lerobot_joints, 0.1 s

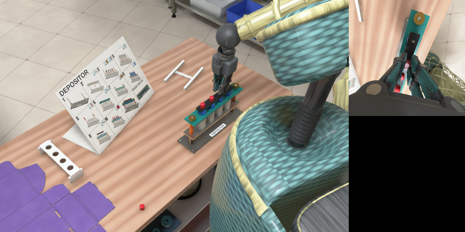R joints 134 43 43 129 -73 -62 -40, 567 -171 214, 0 -1 -100, -95 -32 0, 13. Torso joints 660. Base. Camera -257 457 1106, 62 -32 -72, -45 -90 2
{"j1.pos": 133.7, "j2.pos": 42.5, "j3.pos": 43.4, "j4.pos": 128.7, "j5.pos": -72.6, "j6.pos": -61.7, "j7.pos": -40.0, "grip.pos": 11, "t1.pos": 660.1, "forward.pos": 0.0, "left.pos": 0.0, "turn_left.pos": 0.0}

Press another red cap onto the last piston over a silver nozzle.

{"j1.pos": 133.0, "j2.pos": 42.2, "j3.pos": 42.9, "j4.pos": 128.7, "j5.pos": -73.5, "j6.pos": -60.8, "j7.pos": -39.6, "grip.pos": 0, "t1.pos": 660.2, "forward.pos": 0.0, "left.pos": 0.0, "turn_left.pos": 0.0}
